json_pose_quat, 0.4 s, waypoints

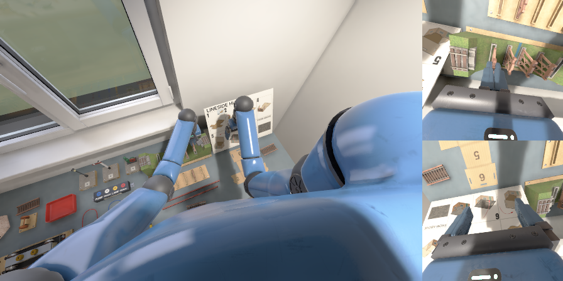R 461 -309 192, 0 0 -100, 0 100 0, 94. L 524 -82 139, -1 1 -100, 0 100 1, 5. Base. Camera 92 -25 919, 45 -18 -87, -36 -93 0
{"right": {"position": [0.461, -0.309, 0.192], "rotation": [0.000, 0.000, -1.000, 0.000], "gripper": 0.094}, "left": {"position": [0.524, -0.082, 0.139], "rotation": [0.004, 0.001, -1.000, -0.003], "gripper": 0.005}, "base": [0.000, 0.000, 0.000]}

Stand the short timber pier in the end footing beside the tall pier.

{"right": {"position": [0.460, -0.309, 0.193]}, "left": {"position": [0.526, -0.084, 0.119], "rotation": [0.001, 0.001, -1.000, 0.000], "gripper": 0.000}}
